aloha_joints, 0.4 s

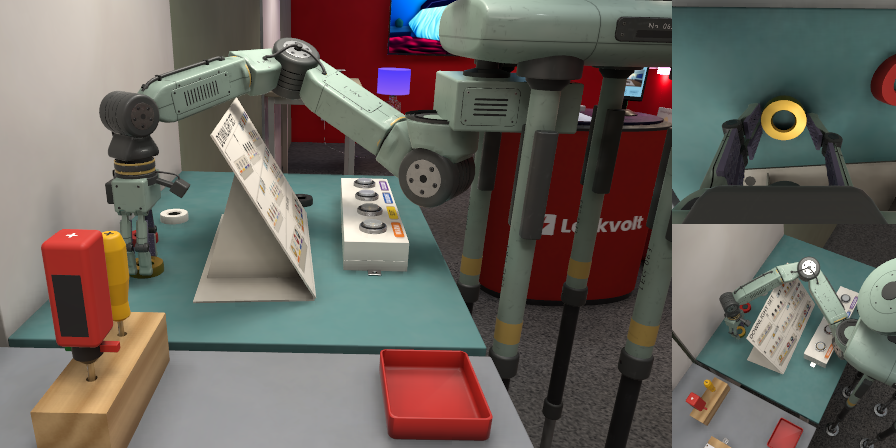R joints 36 119 -101 95 118 -79 53, 741 108 28, 0 0 -100, 1 -100 0, 58. Torso joints 605. Base. Camera 418 982 413, -1 -94 -34, -100 0 3
[0.627, 2.071, -1.755, 1.657, 2.065, -1.370, 0.924, 0.49, 0.605, 0.000, 0.000, 0.000]

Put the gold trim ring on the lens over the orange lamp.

[0.660, 2.006, -1.518, 1.637, 1.976, -1.554, 0.895, 0.42, 0.605, 0.000, 0.000, 0.000]
